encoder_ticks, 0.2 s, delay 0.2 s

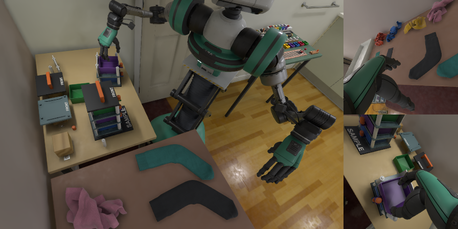R joints -37 46 54 133 65 -86 6, 299 -437 970, -18 0 -98, 98 -3 -18, 58, tips 15 10 124, 24 84 125, 6 83 125, -10 40 66, -22 40 59. L joints -2 44 39 127 56 -98 3, 380 430 1045, 0 0 -100, -100 0 0, 96, tips 15 12 123, 21 -106 124, 4 -106 126, -13 -107 122, -28 -104 102. Torso joints 294. Base. Camera 833 205 1599, -56 -22 -80, -58 80 18
1627,2572,2660,3558,2782,1066,2113,58,15,10,124,24,84,125,6,83,125,-10,40,66,-22,40,59,2028,2549,2495,3491,2690,927,2082,96,15,12,123,21,-106,124,4,-106,126,-13,-107,122,-28,-104,102,294,0,0,2048

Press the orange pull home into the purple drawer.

1645,2604,2625,3566,2710,1016,2336,58,15,10,124,24,84,125,6,84,125,-10,40,66,-22,40,60,2028,2549,2495,3491,2690,927,2082,96,15,12,123,21,-106,124,4,-106,126,-13,-107,122,-28,-104,102,294,0,0,2048
